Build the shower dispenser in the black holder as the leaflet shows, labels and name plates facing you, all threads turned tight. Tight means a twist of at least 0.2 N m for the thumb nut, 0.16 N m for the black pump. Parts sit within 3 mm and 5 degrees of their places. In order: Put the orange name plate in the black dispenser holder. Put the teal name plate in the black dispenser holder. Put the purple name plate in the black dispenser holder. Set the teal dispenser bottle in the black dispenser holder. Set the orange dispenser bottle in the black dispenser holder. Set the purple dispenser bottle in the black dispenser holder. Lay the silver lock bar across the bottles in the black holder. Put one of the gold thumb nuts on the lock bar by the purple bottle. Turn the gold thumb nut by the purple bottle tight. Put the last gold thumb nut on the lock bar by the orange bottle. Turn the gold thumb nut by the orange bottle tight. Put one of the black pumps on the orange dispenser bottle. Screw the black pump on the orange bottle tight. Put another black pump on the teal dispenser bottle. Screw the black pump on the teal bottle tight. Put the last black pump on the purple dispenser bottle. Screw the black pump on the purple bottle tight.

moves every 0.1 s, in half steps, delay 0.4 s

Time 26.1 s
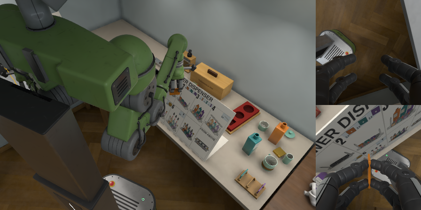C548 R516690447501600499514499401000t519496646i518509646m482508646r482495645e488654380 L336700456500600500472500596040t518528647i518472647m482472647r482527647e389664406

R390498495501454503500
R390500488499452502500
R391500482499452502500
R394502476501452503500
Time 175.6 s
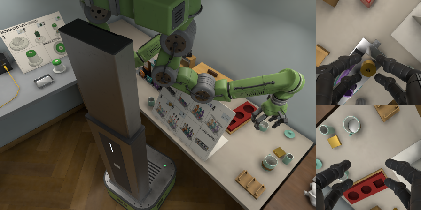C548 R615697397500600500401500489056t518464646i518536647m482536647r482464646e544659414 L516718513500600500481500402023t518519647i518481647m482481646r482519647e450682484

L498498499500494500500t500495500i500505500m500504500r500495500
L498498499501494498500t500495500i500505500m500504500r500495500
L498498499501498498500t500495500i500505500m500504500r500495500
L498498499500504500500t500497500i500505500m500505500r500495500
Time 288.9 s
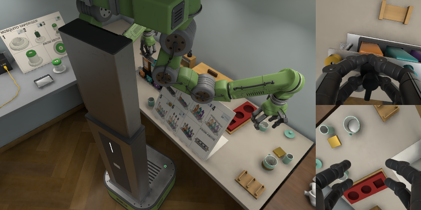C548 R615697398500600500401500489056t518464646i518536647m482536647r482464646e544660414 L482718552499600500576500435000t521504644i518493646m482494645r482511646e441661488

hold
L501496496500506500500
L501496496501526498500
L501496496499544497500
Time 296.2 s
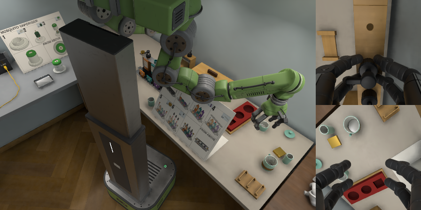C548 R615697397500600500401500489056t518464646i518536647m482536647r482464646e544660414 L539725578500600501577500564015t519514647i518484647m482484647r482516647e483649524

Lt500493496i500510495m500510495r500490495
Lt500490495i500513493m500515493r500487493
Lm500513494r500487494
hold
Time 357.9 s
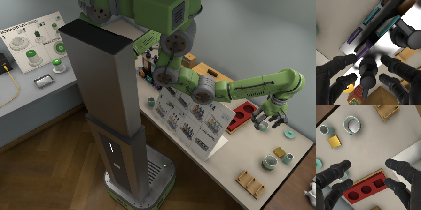C548 R615697397500600500401500489056t518464646i518536647m482536647r482464646e544661414 L506717524500600500512500599038t518527647i518473647m482473646r482527647e443671483

Lt500495500i500505500m500504500r500495500
Lt500495500i500505500m500504500r500495500
Lt500495500i500505500m500504500r500495500
Lt500495500i500505500m500504500r500495500
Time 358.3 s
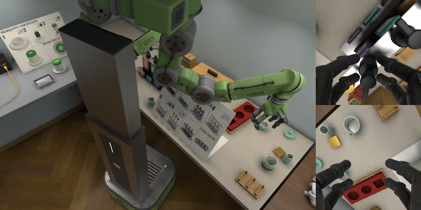C548 R615697397500600500401500489056t518464646i518536647m482536647r482464646e544661414 L507717524500600500512500599026t518520647i518479647m482478646r482521647e443671483

Lt500495500i500505500m500504500r500495500
Lt500499500i500505500m500504500r500495500
Li500501500m500505500r500495500
Lt500497499i500504498m500502499r500498499
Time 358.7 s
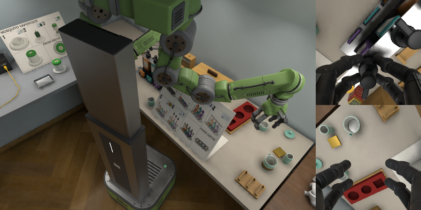C548 R615697397500600500401500489056t518464646i518536647m482536647r482464646e544661414 L506717524500600500512500599014t518514647i518485647m482483646r482516647e443671483

Lt500489496i500514494m500512495r500487494
Lt500483492i500522489m500520490r500479489
Lt500485493
L498498499500506500500
L498498499500526500500r500482491
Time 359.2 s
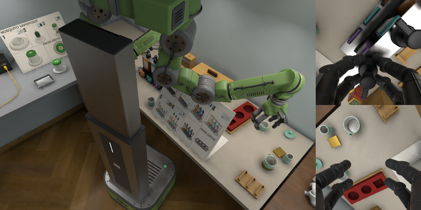C548 R615697397500600500401500489056t518464646i518536647m482536647r482464646e544661414 L507717524500600500512500599010t518513647i518487647m482486647r482512647e443671483

L496498500501550498500
L496496500501574498500
L498496499500590500500
L498498499500596500500t499488494i500521490m500518491r500480490
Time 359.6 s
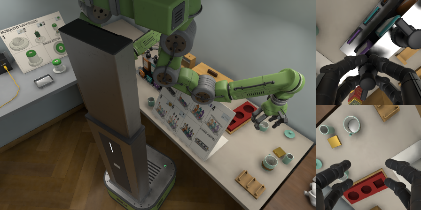C548 R615697398500600500401500489056t518464646i518536647m482536647r482464646e544661414 L507717524500600500514500599002t519508645i518490646m482489645r482509645e443671483

L498498499500596500500t499486493i500524488m500521490r500477488
L498498499501596498500t499484491i500526485m500523487r500475485
L496498499501596498500i500526485m500523487r500474485
L496496499500596500500t499484491
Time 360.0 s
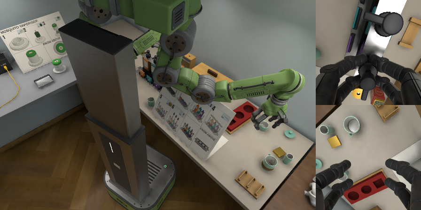C548 R615697398500600500401500489056t518464646i518536647m482536647r482464646e544661414 L506717524500600500560500580001t519508645i518490646m482490645r482509645e443669483

L498496499500596500500
L498496499499596497500
L498496499499596497500
L498496499500596500500t499488494i500521489m500518491r500479489
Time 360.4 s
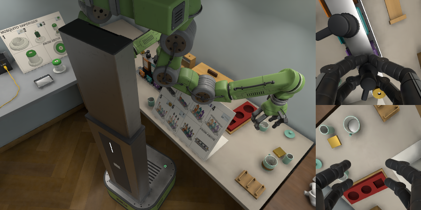C548 R615697398500600500401500489056t518464646i518536647m482536647r482464646e544661414 L506717524500600500598500521000t519507645i518491645m482490645r482509645e442667482

L498496499500592500500i500521490m500517492r500480490
L498496499501582498500t499487493i500524487m500519490r500477488
L501496498501570498500t498486492i500527485m500519489r500476486
L501496498500556500500i500528485
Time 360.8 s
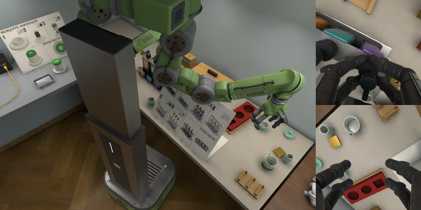C548 R615697398500600500401500489056t518464646i518536647m482536647r482464646e544661414 L506717524500600500588500452000t519507645i518490646m482491644r482509645e442664482

L501494498498540499500t496487493i500529484m500518489r500474486
Re500502500 L501494498499522497500t497492496e500488500
hold
hold
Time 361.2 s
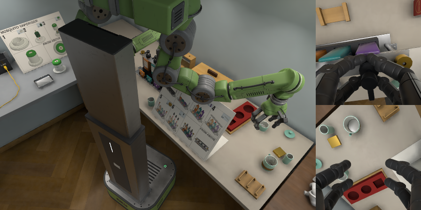C548 R615697398500600500401500489056t518464646i518536647m482536647r482464646e544661414 L506718524500600500545500411000t522503643i518489646m482496643r482508645e442661482

L501494498500502500500t496493496i500531484m500517490r500473485
hold
hold
L501494498501478498500t497494496i500530484m500516490r500474486
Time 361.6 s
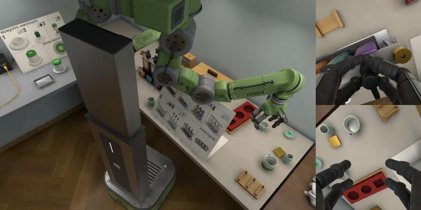C548 R615697398500600500401500489056t518464646i518536647m482536647r482464646e544661414 L506718524500600500528500404000t522496641i518489646m482498642r482508645e442659482

L501496498500456500500t497504500i500517491m500504496r500486493
L501496498500448500500t498519504i500496498m500486502r500507500
L501496498500448500500t498526505i500484499m500477503r500519501
L501496498500456500500t498529506i500481500m500475504r500521501
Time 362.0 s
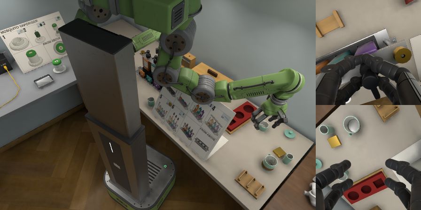C548 R615697398500600500401500489056t518464646i518536647m482536647r482464646e544661414 L506718524500600500528500404000t522496641i518489647m482498643r482508645e442659482

L500498494500466500500t497530505i500484501m500483502r500521501
L500500494500480500500t497524503i500493501m500493501r500515501
Lt499504500i500499500m500499500r500503500
Lt500495500i500501500m500501500r500497500
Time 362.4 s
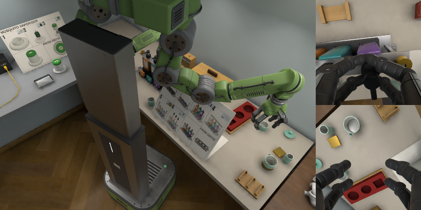C548 R615697398500600500401500489056t518464646i518536647m482536647r482464646e545661414 L506717524500600500558500419003t521505642i518487645m482488644r482512645e442661482

Lt500492500i500501500
Lt500495500
hold
hold
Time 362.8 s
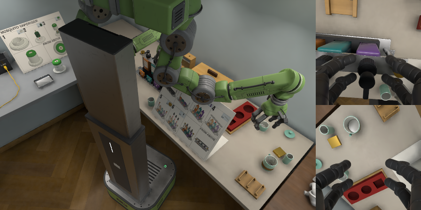C548 R615697397500600500401500489056t518464646i518536647m482536647r482464646e545661414 L507717524500600500570500429048t518536647i518472646m482472647r482532646e442662482

hold
L498478499
L496456499
L496442499
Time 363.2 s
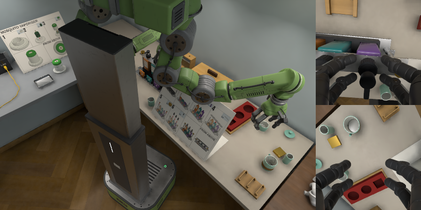C548 R615697398500600500401500489056t518464646i518536647m482536647r482464646e544661414 L506717524500600500570500429039t518528647i518473646m482473647r482528646e442662482

L493438497
L478438483500494500500e490488492
L459444467500488500500e471500481
L440454450499484502500e452500469
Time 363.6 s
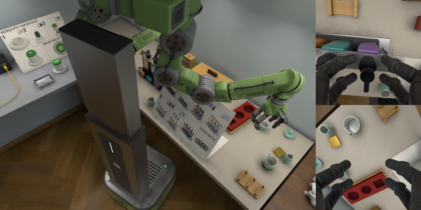C548 R615697397500600500401500489056t518464646i518536647m482536647r482464646e545661414 L507713524500600500570500429039t518527647i518473646m482473647r482528646e442660482

L427462438499484502500e438498461
L427472438499484502500e432496459
L431480444497486501500e436490465
L448486457497490501500
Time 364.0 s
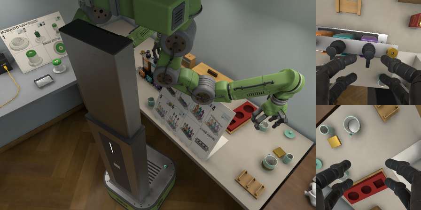C548 R615697398500600500401500489056t518464646i518536647m482536647r482464646e545661414 L502700520501600500573500432039t518527647i518473646m482473647r482528646e439657480

L466492472499494504500
L483498487499496504500
hold
hold
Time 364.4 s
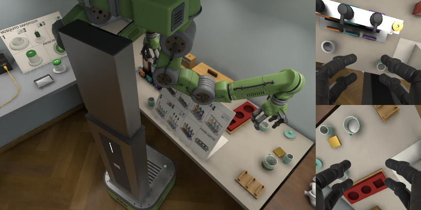C548 R615697397500600500401500489056t518464646i518536647m482536647r482464646e545661414 L488693508501600501580499441039t518527647i518473646m482473647r482528646e424657472

L496500499
hold
hold
hold
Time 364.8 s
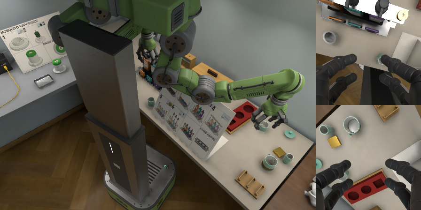C548 R615697397500600500401500489056t518464646i518536647m482536647r482464646e545661414 L484692504500600500582500443039t518527647i518473646m482473647r482528646e420656469

L497500501
hold
hold
hold
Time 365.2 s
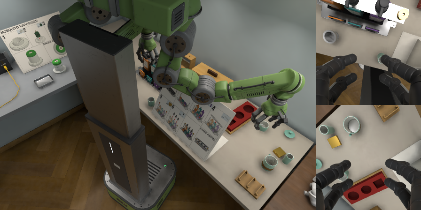C548 R615697397500600500401500489056t518464646i518536647m482536647r482464646e545661414 L484692504500600500582500443039t518527647i518473646m482473647r482528646e420655469

hold
hold
hold
hold
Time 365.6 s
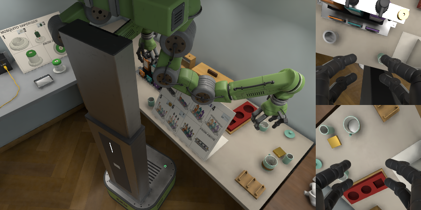C548 R615697397500600500401500489056t518464646i518536647m482536647r482464646e545661414 L484692504500600500582500443039t518527647i518473646m482473647r482528646e420655469

hold
hold
hold
hold
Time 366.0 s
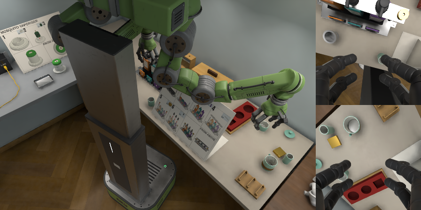C548 R615697397500600500401500489056t518464646i518536647m482536647r482464646e545661414 L484692504500600500582500443039t518527647i518473646m482473647r482528646e420655469

done
